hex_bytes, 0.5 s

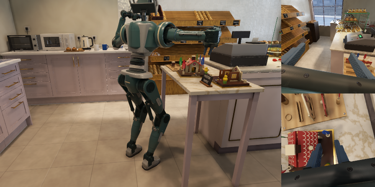R 553 191 1519, -5 89 46, 99 0 12, 32. L 32 -128 1986, 93 12 33, 30 24 -92, 110. Base. Camera 1226, 0 34 94, 100 1 0

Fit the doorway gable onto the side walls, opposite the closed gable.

C69638B45800800800B64800800800800800800000800800800
